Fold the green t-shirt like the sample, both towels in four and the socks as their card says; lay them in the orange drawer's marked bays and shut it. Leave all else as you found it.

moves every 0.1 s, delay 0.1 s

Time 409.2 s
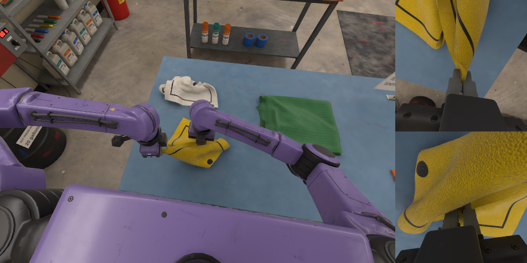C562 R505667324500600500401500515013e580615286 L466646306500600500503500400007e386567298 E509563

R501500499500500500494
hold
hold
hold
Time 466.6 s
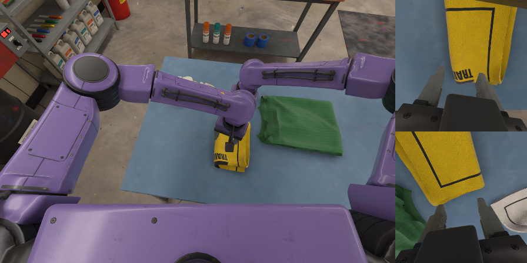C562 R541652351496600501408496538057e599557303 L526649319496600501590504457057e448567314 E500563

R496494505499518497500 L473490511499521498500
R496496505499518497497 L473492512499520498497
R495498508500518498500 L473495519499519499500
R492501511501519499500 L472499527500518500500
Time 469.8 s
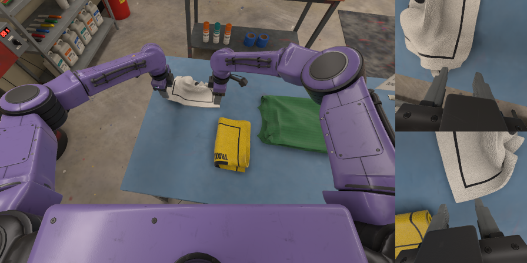C562 R524660376501600506512494599048e567564313 L468652380506597522480522405046e409581307 E500563

R500510502500497500500 L498510497517507495500e474512482
R500511502500497500497 L498510496517507495500e475513481
R500510501 L498509496517507495500
R500510501501498500500 L498510496517507495495
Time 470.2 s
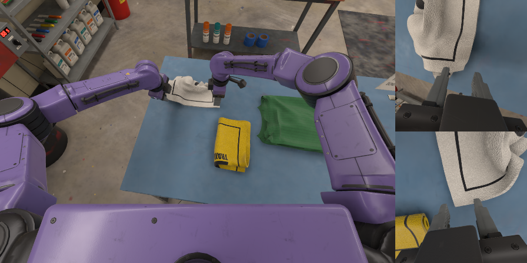C562 R524664376501600505508495600045e566567313 L467656379514591540474542413042e400585301 E500563

R500510501501497500500 L498510496517507495500
R500511501500497500500 L499510497516507496500
R500511501500498500500 L502511501511505497500
R500510501 L504514507
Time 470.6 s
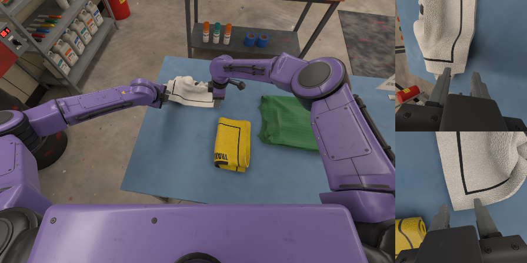C562 R524667377500600506505494600045e565570314 L466660377523580556470560426037e393589295 E500563

R500511500 L505516511
R500510501 L505516512
R500509500 L504512510
R500507500 L503509507
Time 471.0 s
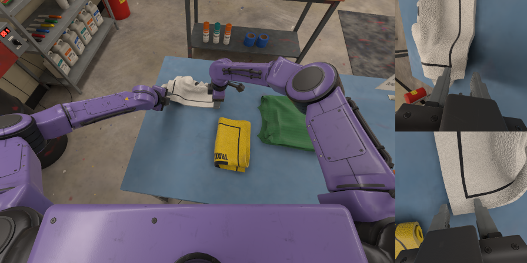C562 R524671377500600506504494600045e563573314 L468665380525577559470564430037e396591296 E500563

R500505500 L502507505
R501504500 L502506504e505507501
R500503500500500500497 L501504503
L501502502
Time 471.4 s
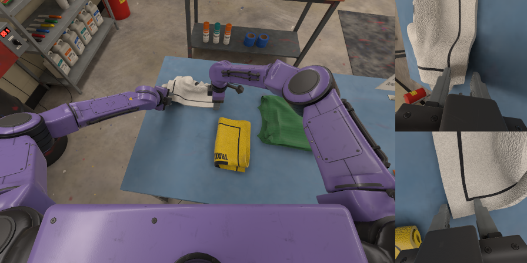C562 R524673377500600506504494600045e563575314 L469668383525577559470564430037e399593297 E500563

hold
R500501499
hold
hold
hold
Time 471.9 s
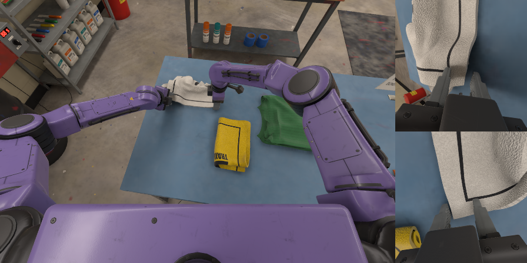C562 R524673377500600506504494600042e563575314 L469668383525577559470564430037e399594297 E500563

R500501500500500500496 L500499500500500500496
R500501502500500500490 L500499501500500500491
R500501503 L500498501
R500501503499500500496 L501499502500500500496
R501501503 L501498502
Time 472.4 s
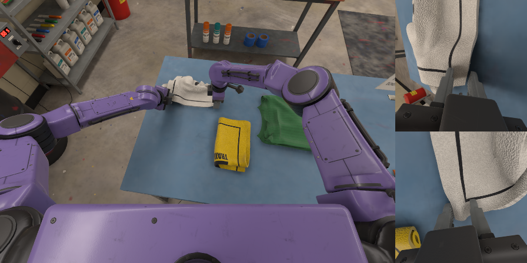C562 R524673378500600507504493600032e562575314 L469668383525577559470564430028e399594297 E500563

R500501503500500500494 L501499502500500500495
R500501504500500500500 L500498501
R500501504500500500495 L501499501500500500496
R500502504 L501498502
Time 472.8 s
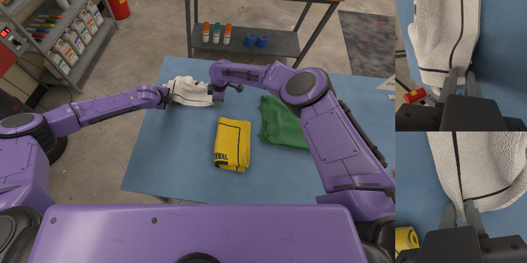C562 R524673379500600506504494600022e562576314 L469668384525577559470564430019e399594298 E500563

R500502503500500500495 L501499502500500500496
R500502503 L500498502
R500501503500500500496 L500499501500500500497
R500502504 L500499502
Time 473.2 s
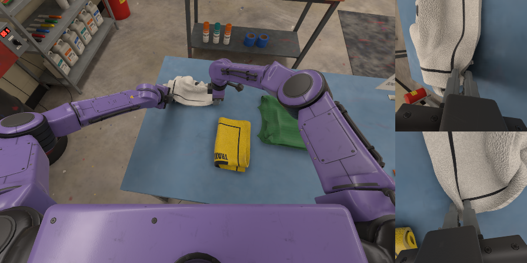C562 R524673380500600506504494600012e561577314 L469667384525577559470564430011e399593298 E500563

L501499502
R500502503
hold
hold
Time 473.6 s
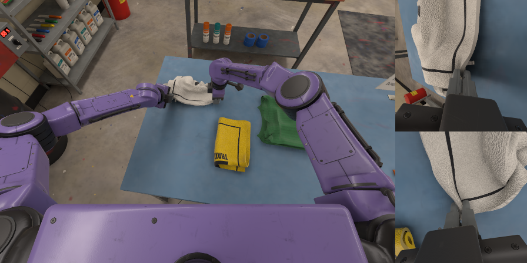C562 R524673381501600506504494600008e560578313 L470666385525577559470564430006e400593298 E500563

L500500500500500500495
hold
hold
hold
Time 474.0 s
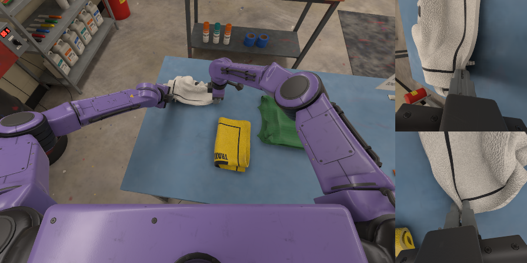C562 R524673381500600506504494600008e560578313 L470666385525576559470564430002e400593298 E500563

L500501501
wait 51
R500496499 L500496500497499501500
R500490497499501500500 L500491499493497503500
R500485496500502500500e510486502 L500487499490496504500
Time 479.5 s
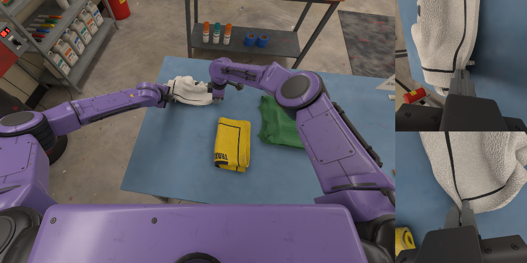C562 R524672381501600506504494600007e560578313 L469666385525578558470563429002e400593298 E500563

R501483495500502500500 L500486498489495504500
R501481495500502500500 L500486498489495504500
R500480495499502500500 L500485498489495504500
R500475495499502500500 L498479498488494504500
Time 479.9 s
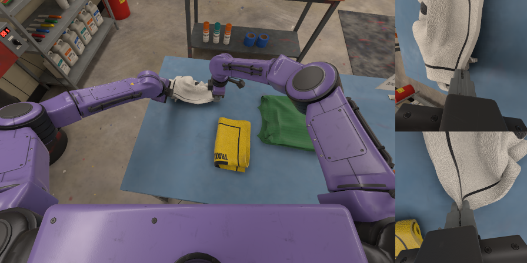C562 R524666379501600506507493600007e563572314 L469661384518585549471552420002e402588301 E500563

R500468496500503500500 L498474497486494504500e510486509
R501463495500503500500 L498468497484493504500
R501461495500503500500 L499467496483493504500
R501461495499503500500 L499465496484493504500
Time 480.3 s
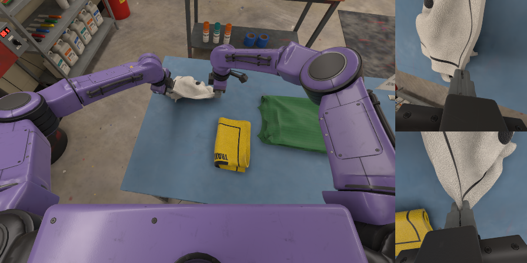C562 R524655378501600507510493599007e567564313 L469652383510593535476537410002e405583304 E500563

R500461496e510476494 L498466496484493504500
R500461496500503500500e509477495 L498466497484493504500
R500463496 L499468497484493503500
R500474497500502500500 L499476498489495502500
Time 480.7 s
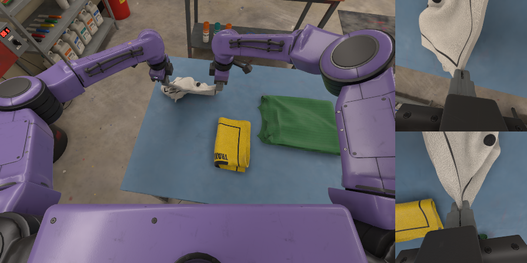C562 R524642376501600506513493599007e570554312 L468640382503598517483518403002e411576308 E500563

L500487498494497501500
R500497499
hold
hold
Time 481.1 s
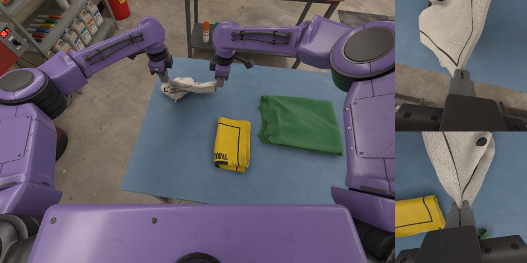C562 R524637376501600506514494599007e571550311 L468635381502599510486510402002e415572310 E500563

hold
hold
L500500500
R500498499 L499499500
R498485499500499500500 L497486498499499500500
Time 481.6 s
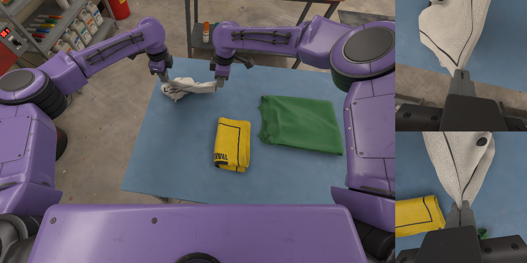C562 R524637376501600506514494599007e571550311 L468636382502599510486510402002e415572310 E500563

R496469498499498500500 L495469496e493489498
R494455496 L494455494498498500500
R493450495499497500500 L493451493498497500500
R493450495500497500500e501480492 L493451493498497500500
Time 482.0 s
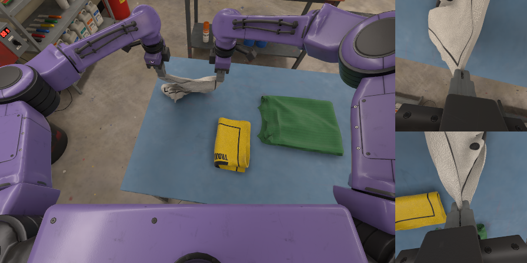C562 R523626375501600506513494599007e571546309 L466625380502600509487509401002e413569309 E500563

R493451497500497500500e500482492 L493452493498497501500
R494452497500498500500e499483492 L493452494498497501500
R494451497499497500500 L493452494497497500500
R494451496 L493452494497497500500
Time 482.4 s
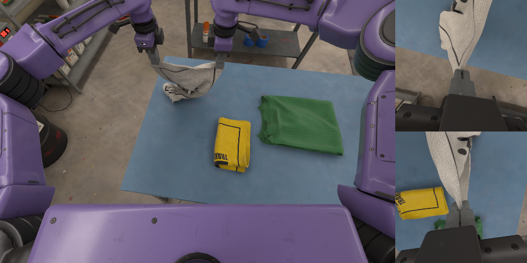C562 R520609374501600506509494599007e571539306 L464608378501600508491508401002e412561308 E500563

R493451496499497500500 L492452492498497500500e501477496
R490454493499496499500 L490455488498496500500e495479492
R486458490499495500500 L486458482498495500500e489481490
R483460487499495500500 L484461478498495500500
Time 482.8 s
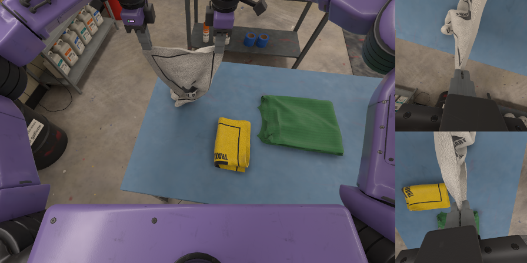C562 R518592372501600505505495600007e569533303 L461592375501600505495505400002e411552306 E500563

R483462487499495500500 L482462476498495501500
R483462486498495500500 L483462476498495500500
R483462486498495500500 L483462476498495500500
R483463486498495500500 L483462476498495500500
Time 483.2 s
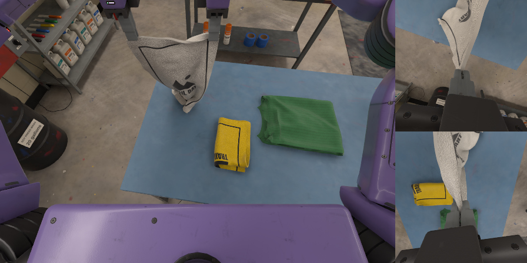C562 R512578367500600503499497600007e565528301 L455578367501600504501504400002e406545301 E500563

R483462487499495500500 L483462476498494501500
R483462487499495500500 L483462476498494500500e491480482
R483462487499494500500 L483462476498494500500e492481482
R483463486498494500500 L483463475498495500500e493481481
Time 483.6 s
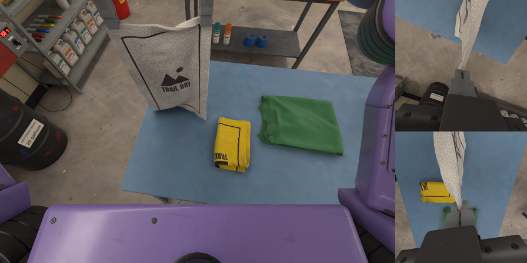C562 R506565363500600502493498600007e559525298 L449565359500600502508502400002e401537294 E500563

R483464487498495500500 L483464477498495501500e495479481
R488474491499497500500 L488474483498496500500
hold
R499497499
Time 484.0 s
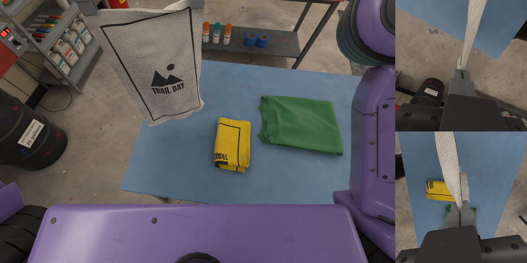C562 R500554359500600501487500599007e551524296 L444554352500600501513501401002e399531288 E500563

L501500501
hold
hold
hold
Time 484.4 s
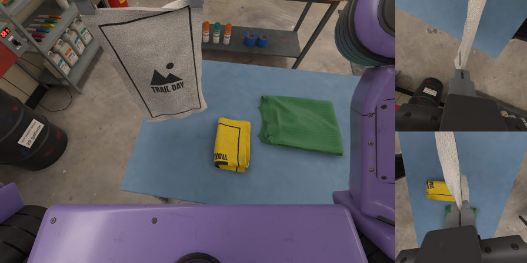C563 R500554359500600500487500599007e550524295 L443553351500600500513500401002e399530287 E500563

L500499498
R500499498 L500499498
R500500499
hold
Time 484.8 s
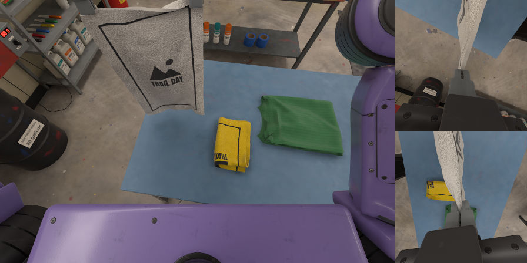C562 R500554359500600500487500599007e550524296 L443553351500600500513500401002e399530287 E500563

hold
hold
hold
hold
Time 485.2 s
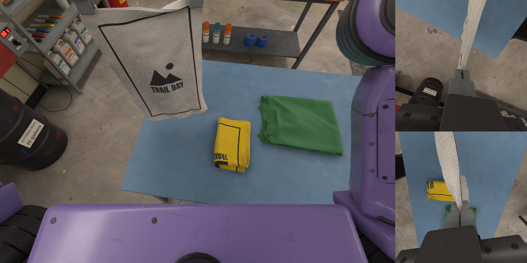C562 R500554359500600500487500599007e550524296 L443553351500600500513500401002e399530287 E500563

hold
hold
hold
hold
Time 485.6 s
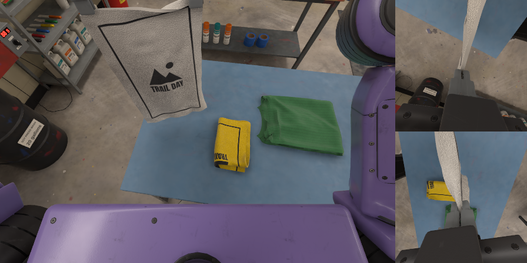C562 R500554359500600500487500599007e550524296 L443553351500600500513500401002e399530287 E500563

hold
hold
hold
hold
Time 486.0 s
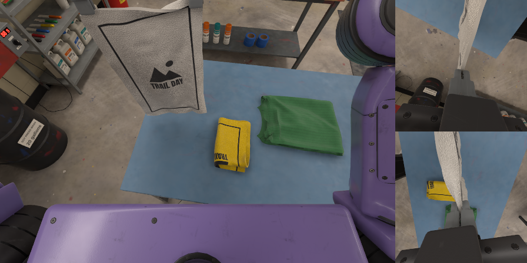C562 R500554359500600500487500599007e550524296 L443553351500600500513500401002e399530287 E500563

hold
hold
hold
hold
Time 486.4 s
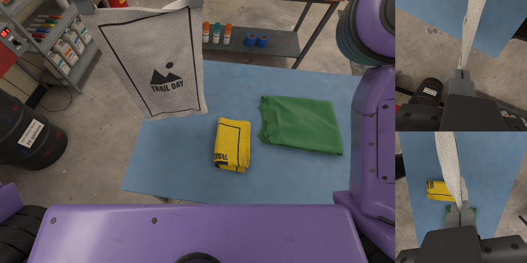C562 R500554359500600500487500599007e550524296 L443553351500600500513500401002e399530287 E500563

hold
hold
hold
hold
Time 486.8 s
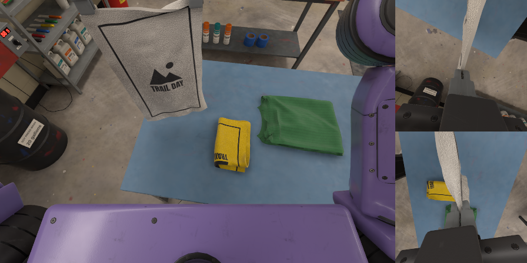C562 R500554359500600500487500599007e550524296 L443553351500600500513500401002e399530287 E500563

hold
hold
hold
hold
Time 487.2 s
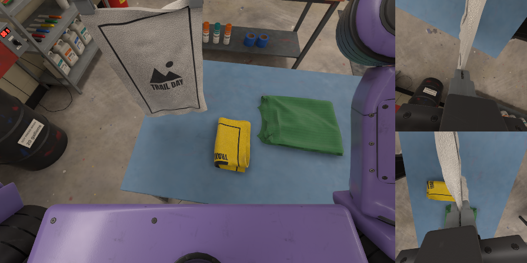C562 R500554359500600500487500599007e550524296 L443553351500600500513500401002e399530287 E500563

hold
hold
hold
hold
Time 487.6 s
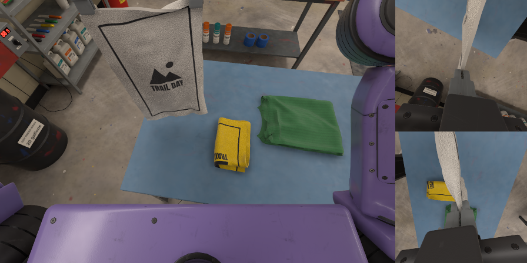C562 R500554359500600500487500599007e550524296 L443553351500600500513500401002e399530287 E500563

hold
hold
hold
hold
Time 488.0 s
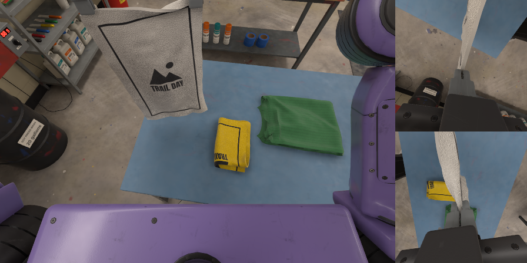C562 R500554359500600500487500599007e550524296 L443553351500600500513500401002e399530287 E500563

hold
hold
hold
hold
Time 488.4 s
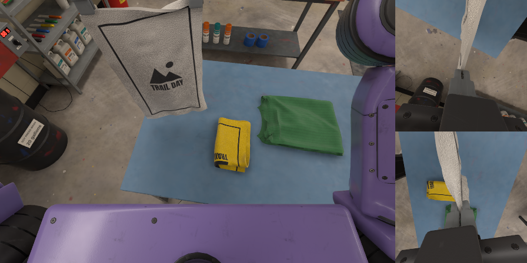C562 R500554359500600500487500599007e550524296 L443553351500600500513500401002e399530287 E500563

hold
hold
hold
hold
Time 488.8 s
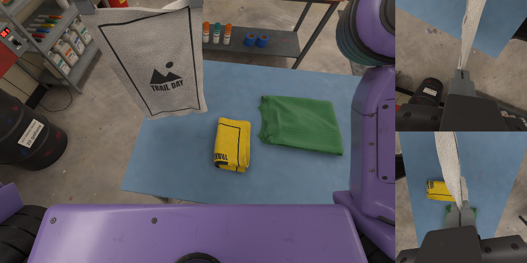C562 R500554359500600500487500599007e550524296 L443553351500600500513500401002e399530287 E500563

hold
hold
hold
R502499500 L502500501 B500500502
R503499500 L503500501 B500500504
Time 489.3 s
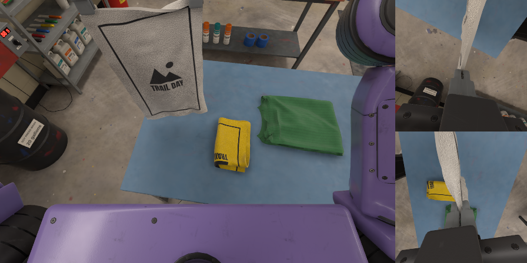C562 R500554359500600500487500599007e550524296 L443553351500600500513500401002e399530287 E500563

R505499500 L504500502500501500500 B500500508
R506500500500501500500 L505499502 B500500512
R507500499 L506499503500502500500 B500500515
R509500499500502500500 L509499503500502500500 B500500518
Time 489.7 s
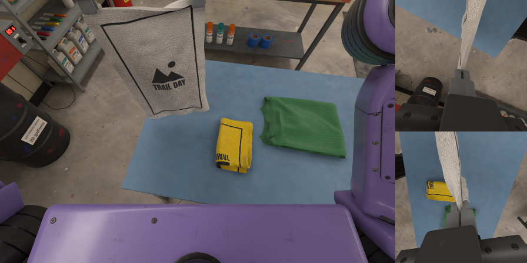C562 R502554359500600500488500599007e552523295 L445553352500600500512500401002e400530288 E500563

R512500499500503500500e513499500 L512500505500503500500 B500500520
R516500499500504500500e516498500 L516500506500503500500 B500500521
R520500499500504500500 L519500507500504500500 B500500522
R522499499499504500500 L521500508500504500500 B500500523
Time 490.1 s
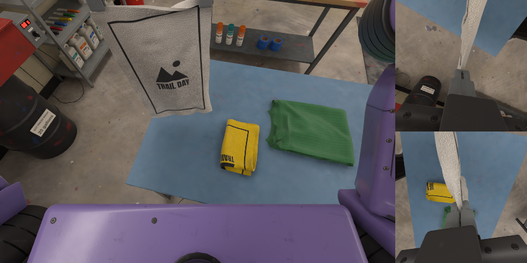C562 R506553358500600500491500600007e556522295 L449553354500600500509500400002e404529291 E500563

R523499498499505500500 L522500508500504500500 B500500524
R523499498500505500500 L522500508500505500500 B500500523
R524500498500505500500 L523500507501505500500 B500500523
R524500497500505500500 L524500507501505500500 B500500521
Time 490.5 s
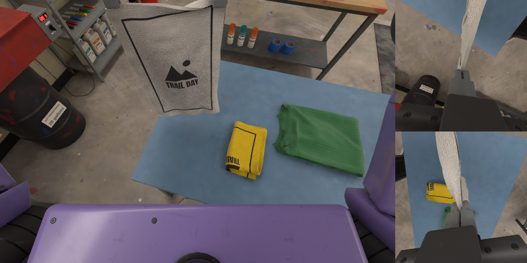C562 R514553358500600500497500600007e563520293 L457553356500600500503500400002e410529294 E500563

R524500496500505500500 L524500507500505500500e519502511 B500500520
R523499496500505500500 L523499506500504500500 B500500517
R522499497500505500500 L522500505500504500500 B500500514
R519500497 L520500505501504500500 B500500511
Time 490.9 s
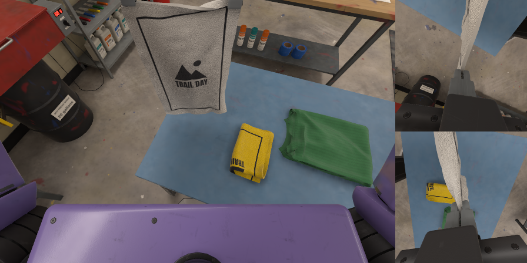C562 R522553357500600500503500600007e571518291 L465553359500600500497500400002e417529298 E500563

R516500497500503500500 L517500504500504500500 B500500508
R513500497500503500500 L513500503 B500500505
R511499498 L511500502500502500500
R509500498499502500500 L509500502
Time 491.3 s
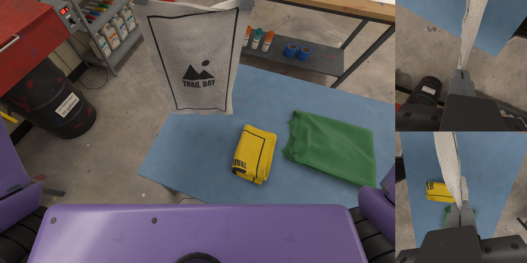C562 R528554356500600501507500600007e575517289 L471553360500600500493500400002e422529299 E500563

R507499498 L507500501500501500500
R504500498 L505500501500501500500
L502500500
hold
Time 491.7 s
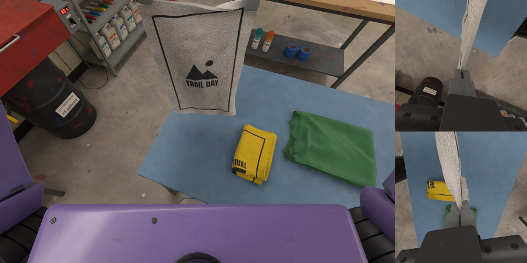C562 R530554355500600500509500600007e577517288 L473553361500600500491500400002e424529300 E500563

hold
hold
hold
R500509496 L500504496
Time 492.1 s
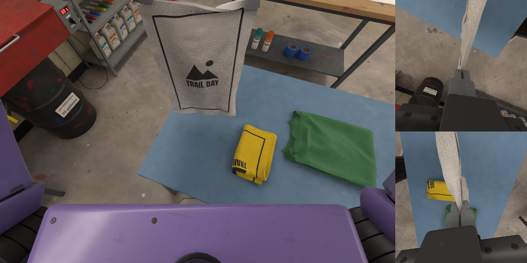C562 R530554355500600500509500600007e577517288 L473553361500600500491500400002e424529300 E500563

R500518492 L500508492
R500525489 L499511489
R500526488 L498513487
R499528482 L498519481
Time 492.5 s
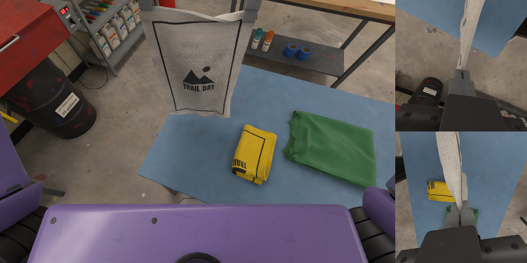C562 R530560353500600500509500600007e580517287 L473556358500600500491500400002e421530299 E500563

R498530475 L498525474
R498531469e523502490 L497529469
R497532466e523503490 L497531466e469514493
R497534463499501500500e521504491 L497534464498500500500
